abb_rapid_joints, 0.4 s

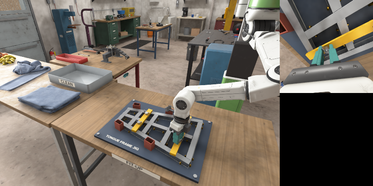R joints -20 76 115 104 111 70 17, 772 -215 66, 0 0 -100, -95 30 0, 22. Torso joints 539. Base. Camera 1355 -92 658, -75 -43 -50, -49 87 -1
MoveAbsJ [-20.3,76.1,115.3,104.2,110.9,69.8,16.7], vmax, fine, tool0;
g_MoveTo 21.7;
Set_torso [539.1];
Set_base [0.0,0.0,0.0];

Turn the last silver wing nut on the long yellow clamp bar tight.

MoveAbsJ [-20.2,76.5,115.7,104.3,110.6,69.6,19.7], vmax, fine, tool0;
g_MoveTo 0.0;
Set_base [0.0,0.1,0.0];
